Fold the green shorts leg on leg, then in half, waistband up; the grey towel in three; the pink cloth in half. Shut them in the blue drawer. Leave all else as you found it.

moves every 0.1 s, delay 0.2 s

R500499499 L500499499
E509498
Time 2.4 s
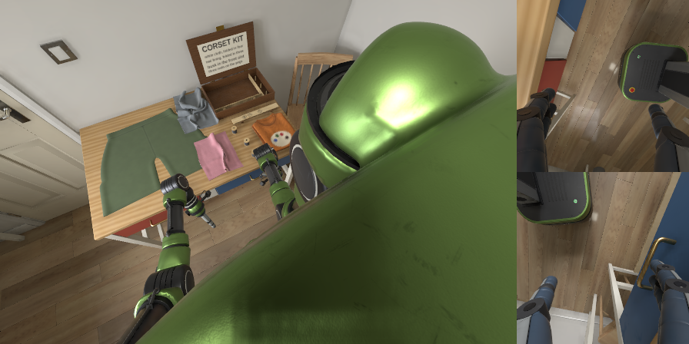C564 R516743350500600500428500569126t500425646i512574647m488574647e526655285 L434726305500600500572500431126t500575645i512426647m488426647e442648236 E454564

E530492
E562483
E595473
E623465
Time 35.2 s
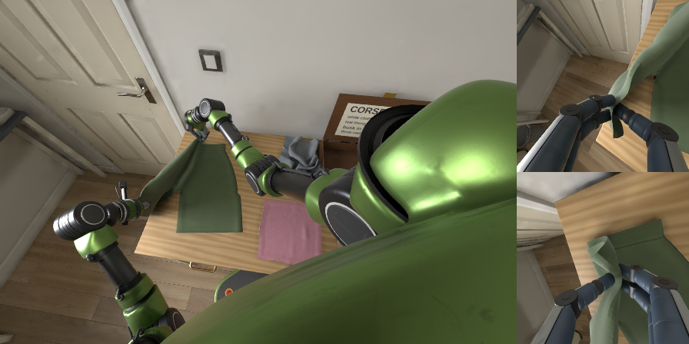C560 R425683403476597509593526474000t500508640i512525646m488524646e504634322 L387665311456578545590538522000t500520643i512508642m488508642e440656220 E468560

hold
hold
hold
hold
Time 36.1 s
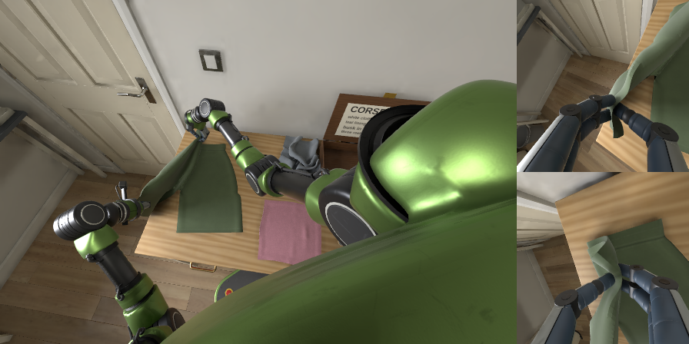C560 R425683403476597509593526474000t500508640i512525646m488524646e504634322 L388665311456578545590538522000t500520643i512508642m488508642e440656220 E468560

R506501499503500503500 L532499496
R507502499503500503500 L537499495502501501500
R507501499503500503500 L538499496
R506502499503499503500 L538499496501501501500
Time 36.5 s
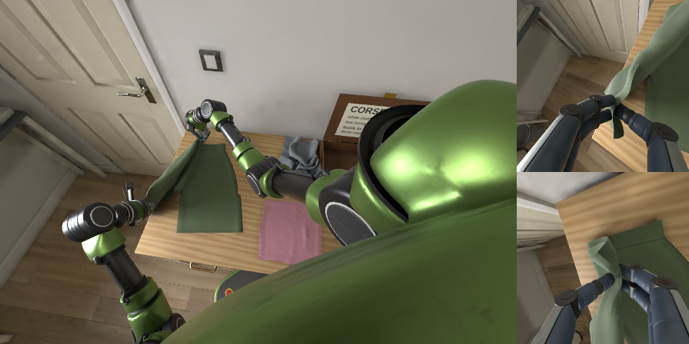C560 R426683403474596510593528474000t500508640i512525646m488524646e505635320 L394665310455577545590538522000t500520643i512508642m488508642e443656216 E468560

R506503499503499504500 L537499496
R507504499504499504500 L537499496500500501500
R508504499504500504500 L538499496501500501500
R508504499503500504500 L539500497501501502500
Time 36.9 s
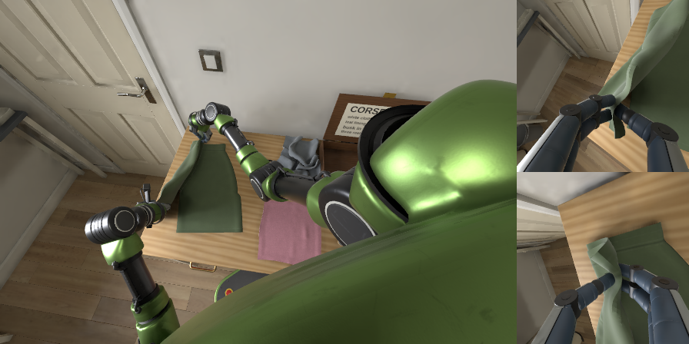C560 R427684403470595513592532476000t500508640i512525646m488524646e507638319 L406664309455576546589539522000t500520643i512508642m488508642e446656210 E468560

R508503500503500504500 L539500497
R508505499503499504500 L538501497499501502500
R508506499504499504500 L537504498498501502500
R508506500504499504500 L536508499497501503500
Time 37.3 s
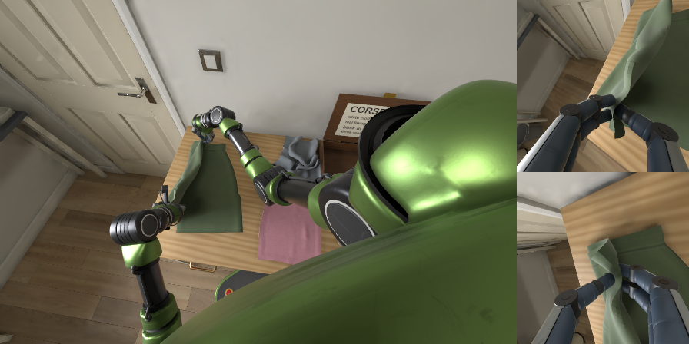C560 R430686403466592517590537477000t500508640i512525646m488524646e510640316 L419664308453575547588541522000t500520643i512508642m488508642e447656204 E468560

R508506500504499504500 L534513500496501503500
R508506500503499504500 L533517500495501503500
R508506500503498504500 L532520500495501503500
R508507500503498504500 L530522500494501503500
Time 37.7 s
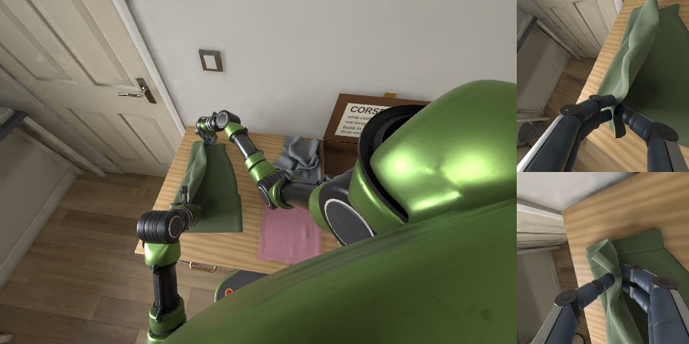C560 R432688403462590520588542480000t500508640i512525646m488524646e513643314 L431667308451575545587545520000t500520643i512508642m488508642e445656202 E468560

R507507500503499504500 L529524501493501503500
R507507500503499504500 L527525502493501503500
R507508500503499503500 L527526502492502502500
R507509500503499503500 L526526501492502502500
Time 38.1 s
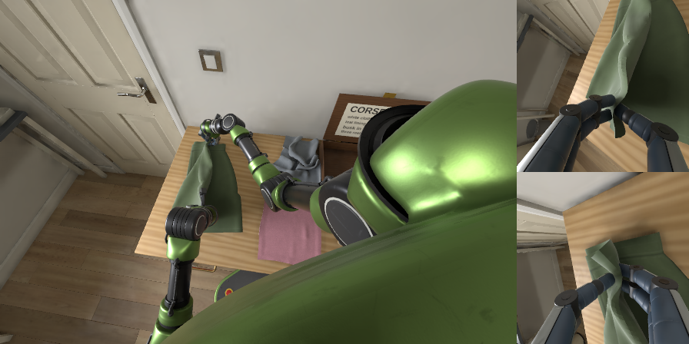C560 R434691404457587522587547483000t500508640i512525646m488524646e516644312 L441674308448576540585550516000t500520643i512508642m488508642e443656204 E468560

R507510499503499504500 L526526501492502502500
R507511499503499504500 L525527501493501502500
R507512500502499504500 L524528501492501501500
R507513500502499504500 L523528501492501501500
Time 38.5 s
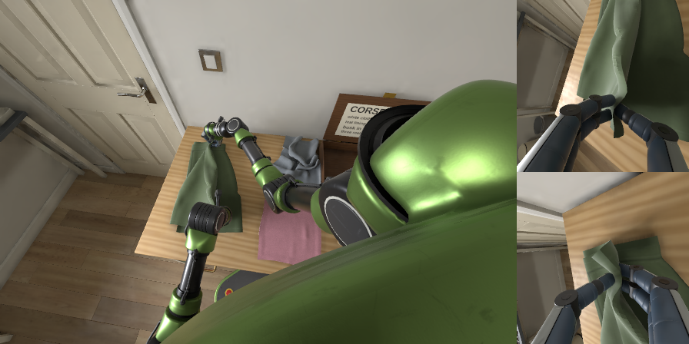C560 R437694404453585525585551486000t500508640i512525646m488524646e517645311 L450683309447578534584554509000t500520643i512508642m488508642e443656209 E468560

R507514500502499504500 L522529501492502501500
R506515500502499503500 L521530501492502501500
R505515500502499503500 L519530501492501501500
R505514500502499503500 L515526501492501500500
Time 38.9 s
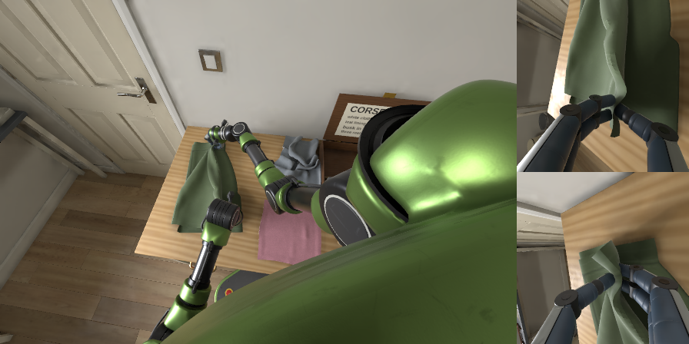C560 R439699404449582526583555488000t500508640i512525646m488524646e519646311 L458693310445579527583556503000t500520643i512508642m488508642e445657214 E468560

R504510500 L511521500494501500500
R502506500 L507512500
Rm500484495
hold
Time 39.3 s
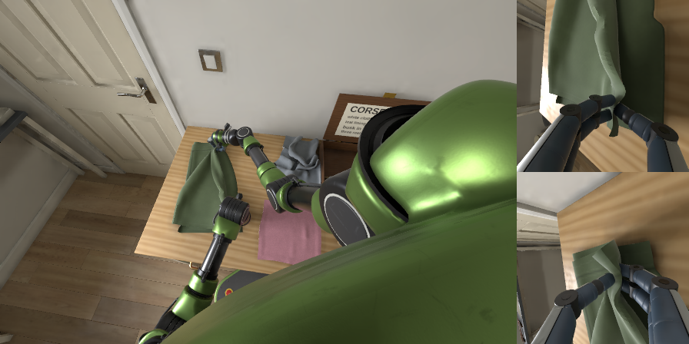C560 R440703405446580527581558490000t500508640i512525646m488524646e519645312 L463702310445580521582557498000t500520643i512508642m488508642e447656220 E468560

R500499498
hold
hold
R500499498500500501500 L501500498500500501500
R499500498500499503500 L502501496499499502500
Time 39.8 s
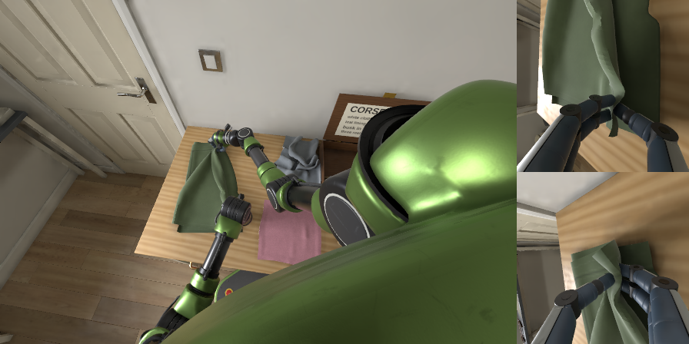C560 R441704405446580527581558490000t500508640i512525646m488524645e519645312 L464704310445581520582557496000t500520643i512508642m488508642e448656220 E468560

R499501497500499505500 L504502495499498504500
R499502497500499506500 L505502494499498505500
R499502497500499507500 L506502493499498505500
R499503496500498507500 L506503492499498505500
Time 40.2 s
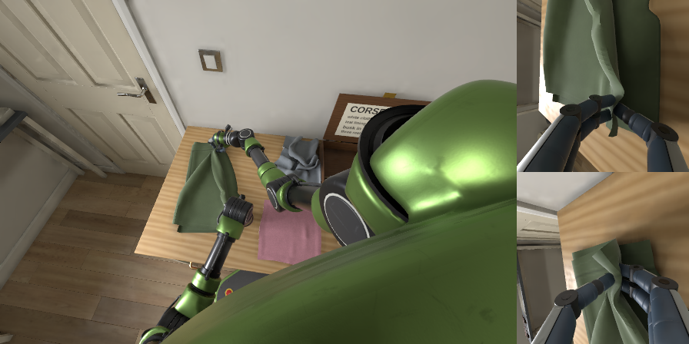C560 R440705404443578527579561491000t500508640i512525646m488524645e520645312 L465705310442580518581559497000t500520643i512508642m488508642e448656221 E468560

R498502496500498507500 L506503492499498506500
R498502496500498507500 L505503493499498506500
R498502497500499506500 L505502493500498505500
R499501498500499505500 L504502494500498503500
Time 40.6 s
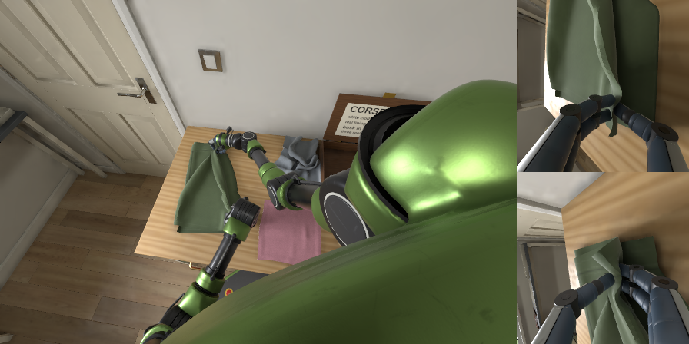C560 R439706403436573525574567492000t500508640i512525646m488524645e520644314 L467706307437576516576564498000t500520643i512508642m488508642e449656222 E468560

L503501496500499502500
hold
R499499499501500501500
hold
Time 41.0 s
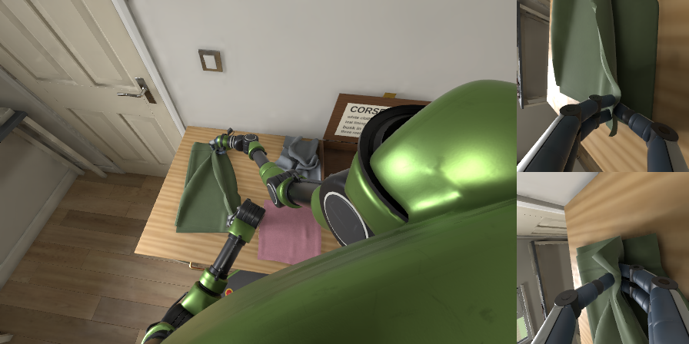C560 R439706403432569524570571493000t500508640i512525646m488524645e520644315 L468706306433573515574568499000t500520643i512508642m488508642e450656222 E468560

hold
hold
R500498499t500509493i500485495m500486496 L500498498t500486495i500506496m500506496
R501497498499500500500t500491501i500493498m500494498 L501497498t500495499i500488502m500489502
R501496498t500472505i500502501m500503501 L501496498t500507502i500474504m500474504
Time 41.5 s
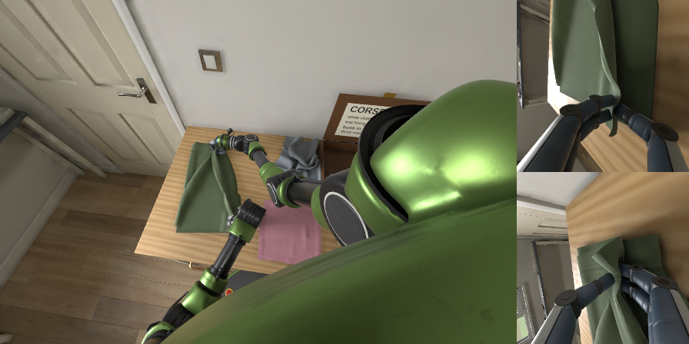C560 R439706403432569525570571493000t500508640i512525646m488524645e520643315 L468707306433573515574568499000t500520643i512508642m488508642e450656223 E468560

R501496499t500468505i500507501m500507501 L501496498t500512503i500469504m500469504
R501496499t500471504i500509502m500509502 L501496499t500514503i500474502m500474502
R501496499t500481501m500505501 L501496499i500481501m500481501
R501496498t500491500i500502500 L502496499t500503500
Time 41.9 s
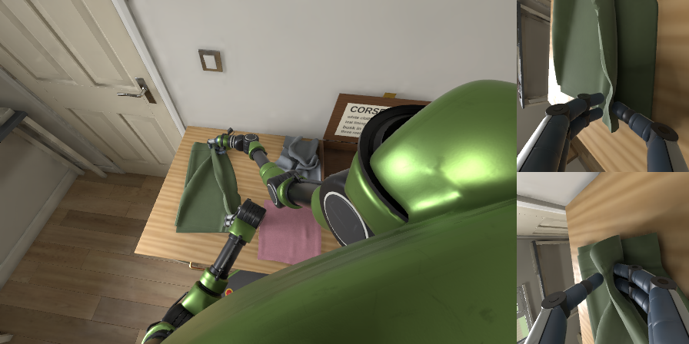C560 R439706403432569524570571492022t500486644i512525646m488525646e520644315 L468706306433573515574568499019t500524644i512488646m488489646e450656223 E468560

R501496498
R502496498 L502497499
R502496499 L502497499
R506497498 L505497498
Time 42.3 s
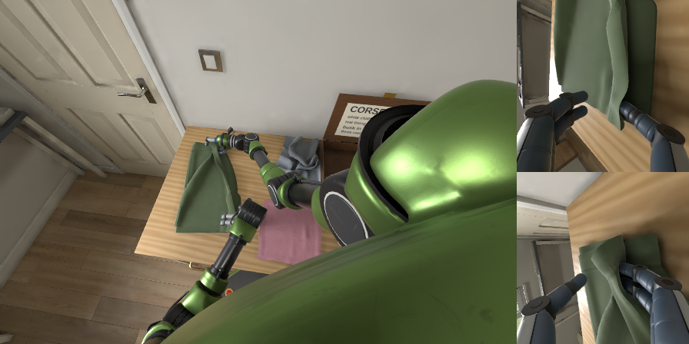C560 R440705403432569524570571492045t500469645i512530647m488530647e520644314 L469705306433573515574568499045t500532645i512470647m488471647e450656223 E468560

R510498497 L509498497499500499500
R517498496 L515498496498500498500
R522498496 L519498495497500497500
R526498495 L521498494497500496500
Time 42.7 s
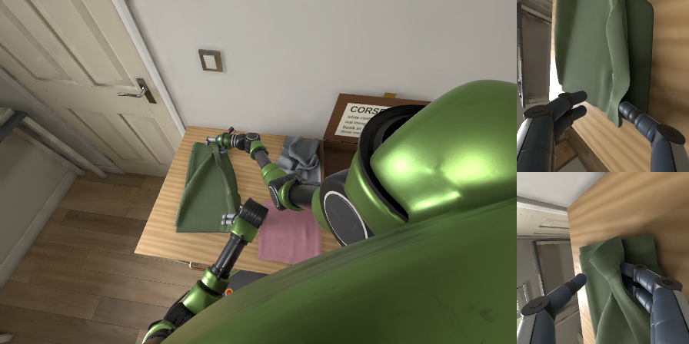C560 R441704402432569524570571492045t500469645i512530647m488530647e521645313 L470704305433573514574567499045t500532645i512470647m488470647e451656223 E468560

R527498495500500499500 L521497493498500495500
R527494495 L518495493498500493500
R525491495500501497500 L513492492499500491500
R521485496500501495500 L508488492500500489500
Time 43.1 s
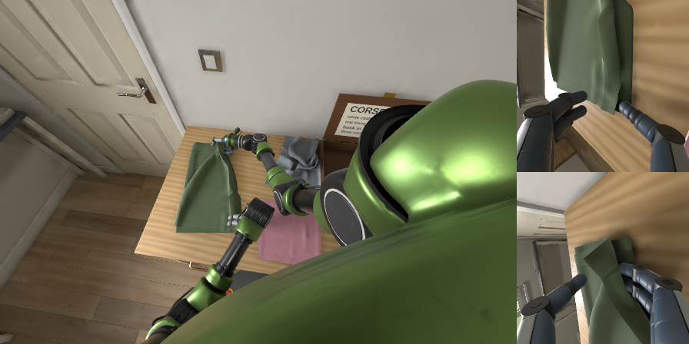C560 R448704401432569524570571492045t500469645i512530647m488530647e525648309 L476704304436576512576565497045t500532645i512470647m488470647e452655225 E468560

R517480496499502492500 L505484492501500488500
R513475497499502490500 L503480493501500488500
R509474497498502489500 L501478493502499488500
R507472498498502489500 L500476493502499488500
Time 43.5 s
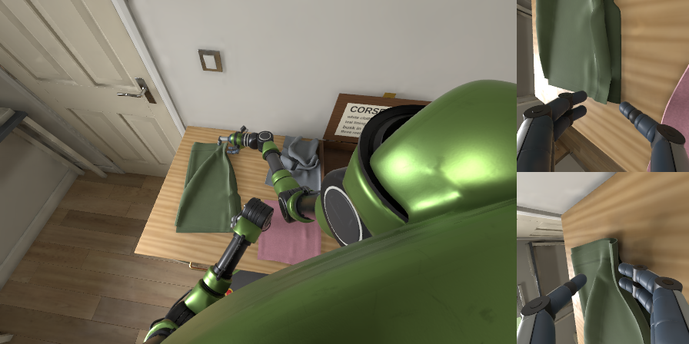C560 R457700400436573525573568491045t500469645i512530647m488530647e529650304 L481700302446583512583555496045t500532645i512470647m488470647e451656223 E468560

R505472498498503489500 L499477493503499488500
R503475499499503490500 L499480494502499490500
R502480499499502492500 L499484495502499493500
R501488499500501495500 L499490497501500496500
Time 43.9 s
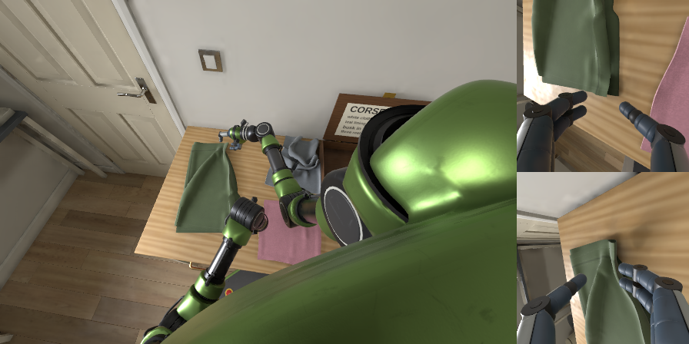C560 R460691400446581524581557488045t500468645i512530647m488530647e529651301 L482693300458590513591542498045t500532645i512470647m488470647e448656220 E468560

hold
R500498499500500499500
hold
hold
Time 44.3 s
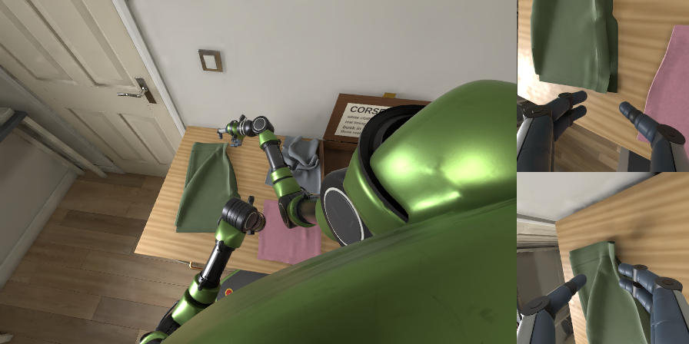C560 R461686400453585525585551486045t500468645i512530647m488530647e529651301 L482689299464592515593536499045t500532645i512470647m488470647e447656218 E468560

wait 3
R499499498
R498499498
hold
hold
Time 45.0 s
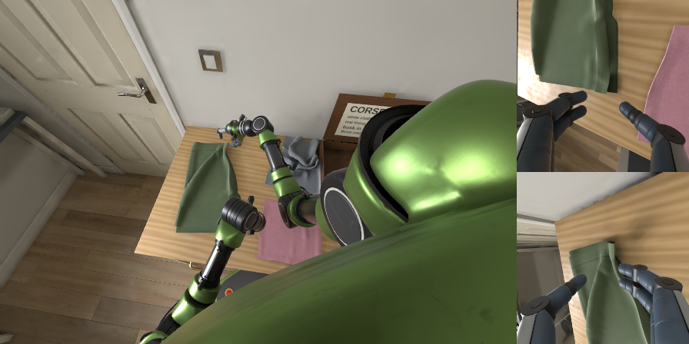C560 R461686400453585525585551486045t500468645i512530647m488530647e529651301 L482689299464592515593536499045t500532645i512470647m488470647e447656218 E468560

hold
R502499493500500499500t500496500i500504500m500504500 L494500501501496499500t500504500i500496500m500495500
R505500487500500498500t500492500i500508500m500508500 L486500505501493497500t500512500i500487500m500487500
R509501478500500497500t500493500 L475500508502487495500i500488500
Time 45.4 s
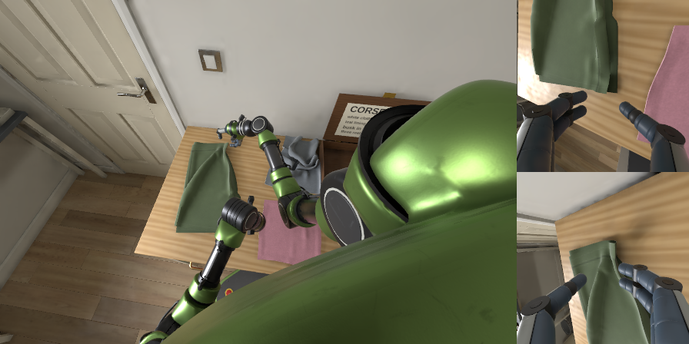C560 R461686400453585525585551486045t500468645i512530647m488530647e528651301 L482689299464592515593536499045t500532645i512470647m488470647e447656218 E468560

R512501472499500496500 L467500511502483494500
R514500468499500495500 L462500511503481494500
R516500466499500495500 L459500511503480494500
R516500466499500494500 L458499510503479493500
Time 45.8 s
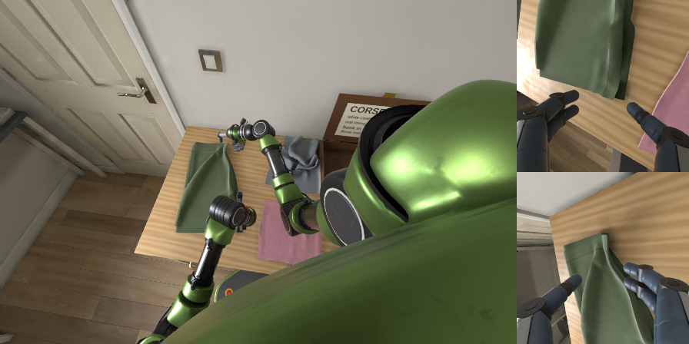C560 R464687393456587524587548486059t500461645i512537647m488538647e530653296 L473689302468594511594531514068t500543645i512458647m488458647e446656217 E468560

R517499466499500495500 L458499508504479493500
R517497466499500495500 L458499507504479494500
R517496466499501495500 L459499505504480494500
R517495467498501494500 L458498503504480494500
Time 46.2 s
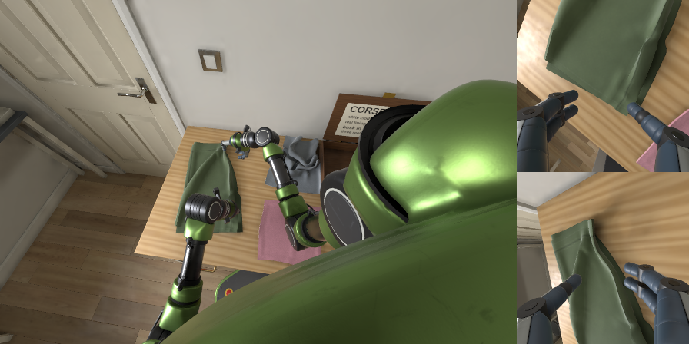C560 R469687381462589524589542485060t500461645i512538647m488538647e533655286 L459689306474596507590522538069t500544645i512457647m488457647e445657214 E468560

R518495467498502494500 L458497502504480494500
R518494467499502495500 L458497500505479495500
R519493467499502495500 L458497499505479495500
R519491467499502495500 L458497497505479495500
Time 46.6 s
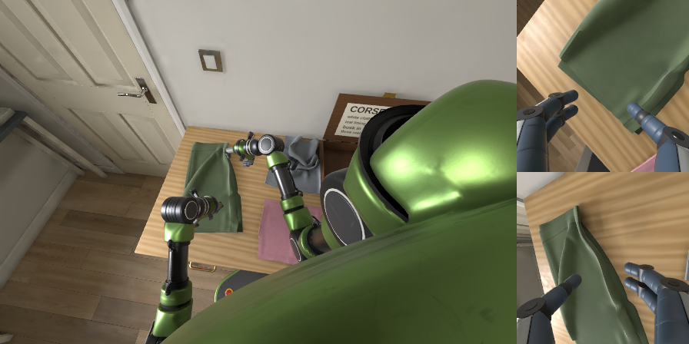C560 R476686371468592523592536483060t500461645i512538647m488538647e537656276 L445688308480598506580513559069t500544645i512457647m488457647e444657212 E468560

R520490467499503494500 L458497496505480495500
R520490467498503494500 L458496495505480495500
R520489467498503495500 L458496493506480495500
R520488468499503495500 L458496491506479495500
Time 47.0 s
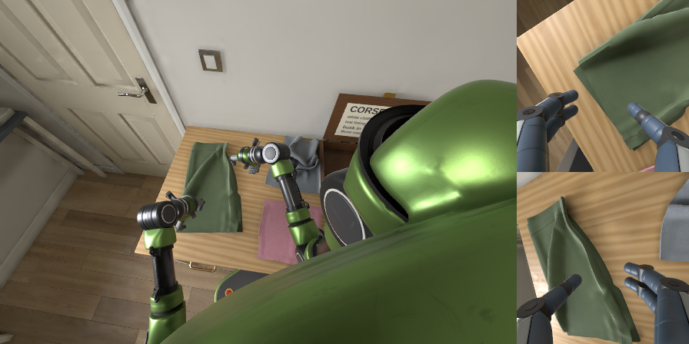C560 R482683360474594523593530480060t500461645i512538647m488538647e540656265 L431688307485599507563505577069t500544645i512457647m488457647e445656209 E468560

R521487468499504495500 L458496489506479495500
R521485468499504495500 L459495488506480496500
R521485469499504495500 L461494487506480496500
R518486474499503496500 L467495488505483497500
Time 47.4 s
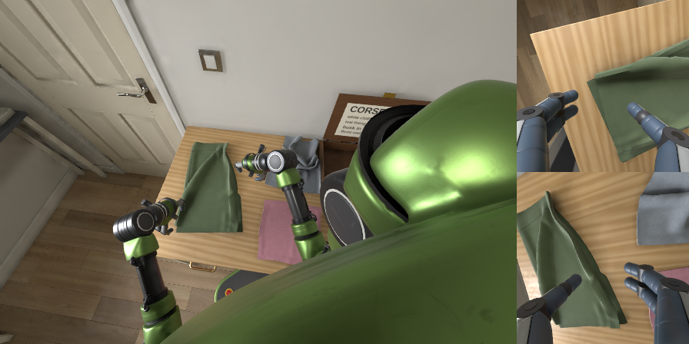C560 R489679349481596522594525476060t500461645i512538647m488538647e544655255 L417686305490599510543495590069t500544645i512457647m488457647e447656207 E468560

R514489480499503497500 L475496490504487498500
R508493487 L485498493502492499500
hold
hold
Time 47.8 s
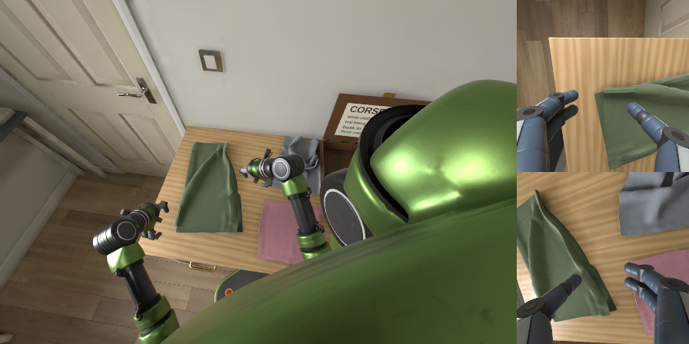C560 R495675341486596522594520472060t500461645i512538647m488538647e547653247 L406685301491599514525488596069t500544645i512457647m488457647e449656206 E468560

hold
L500499500
hold
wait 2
R502500500
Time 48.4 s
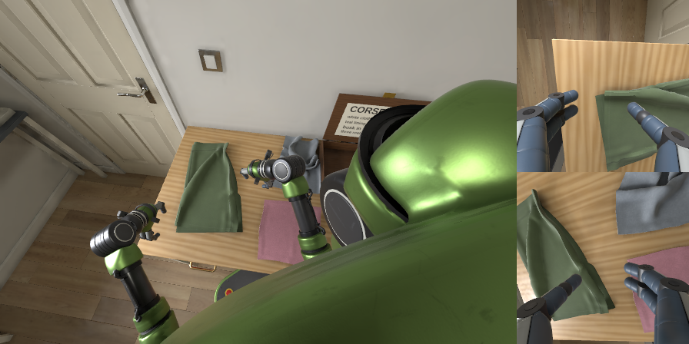C560 R496674340486597522594520471060t500461645i512538647m488538647e547653246 L405685301491599514523488597069t500544645i512457647m488457647e449656205 E468560

hold
hold
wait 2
B500499494
B501498483
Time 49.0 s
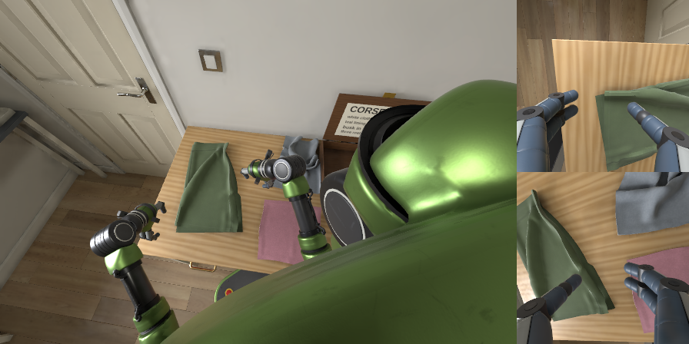C560 R496674340486597522594520471060t500461645i512538647m488538647e547653246 L405685301491599514523488597069t500544645i512457647m488457647e449656205 E468560

B501496470
B501494458
B502492448
B502491439
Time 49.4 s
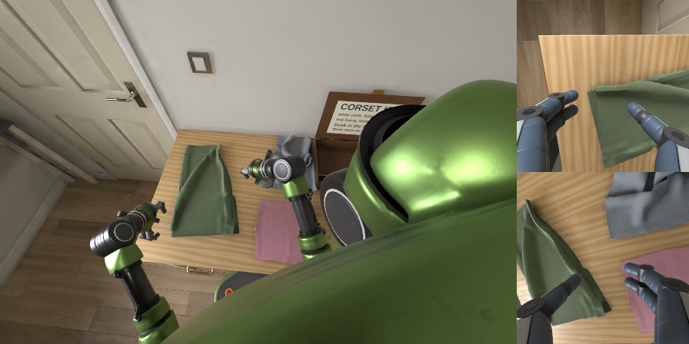C560 R496674340486597522594520471060t500461645i512538647m488538647e547653247 L405685301491599514523488597069t500544645i512457647m488457647e450656205 E468560

B502490432
B502490427
B502490424
B502489422
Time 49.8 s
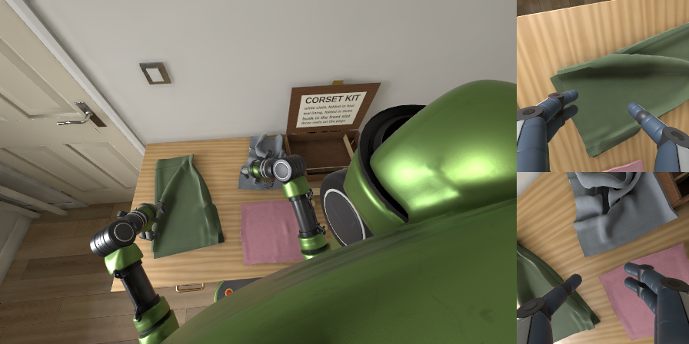C560 R496674340486597522594520471060t500461645i512538647m488538647e546653247 L405685301491599514523488597069t500544645i512457647m488457647e450656203 E468560

B502489423
B502490427
B502491432
B502491439
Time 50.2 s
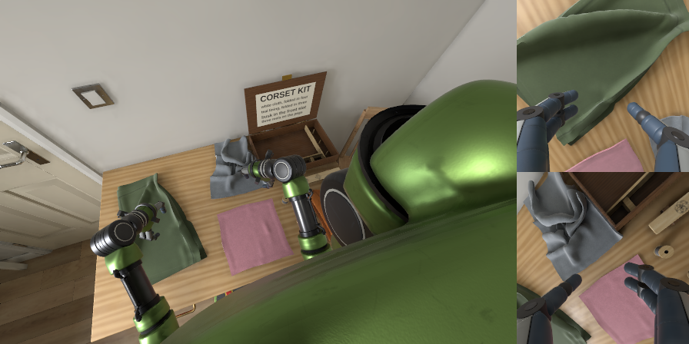C560 R496674340486597522594520471060t500461645i512538647m488538647e546653247 L405685301491599514523488597069t500544645i512457647m488457647e449656203 E468560

B502492448
B501494459
B501496471
B501498483
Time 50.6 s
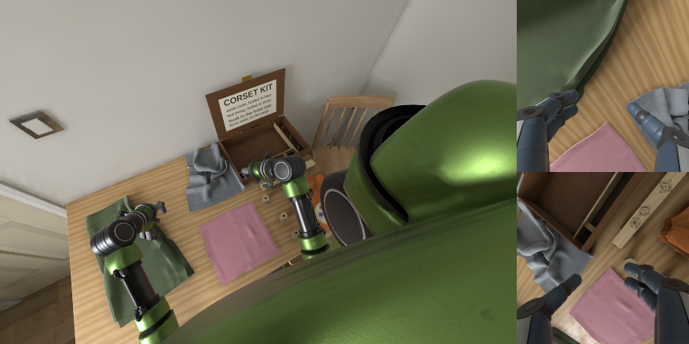C560 R496674340486597522594520471060t500461645i512538647m488538647e546653246 L405685301491599514523488597069t500544645i512457647m488457647e449656204 E468560

hold
hold
hold
hold
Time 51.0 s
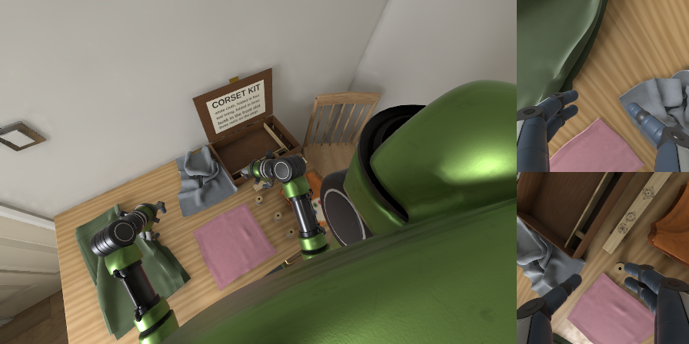C560 R496674340486597522594520471060t500461645i512538647m488538647e547653246 L405685301491599514523488597069t500544645i512457647m488457647e449656205 E468560

hold
E501500
E514499
E541498
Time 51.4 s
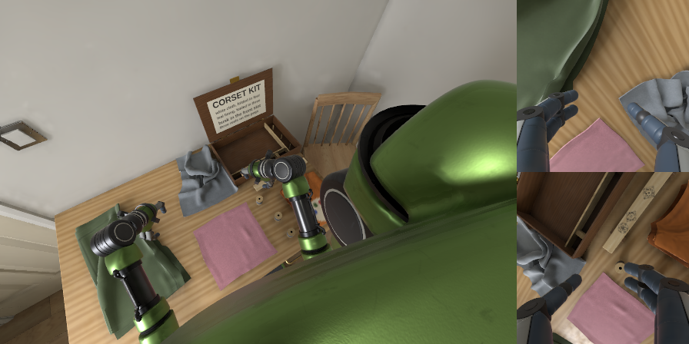C560 R496674340486597522594520471060t500461645i512538647m488538647e547653246 L405685301491599514523488597069t500544645i512457647m488457647e449656205 E468560

E575496
E603495
E616494
E611494
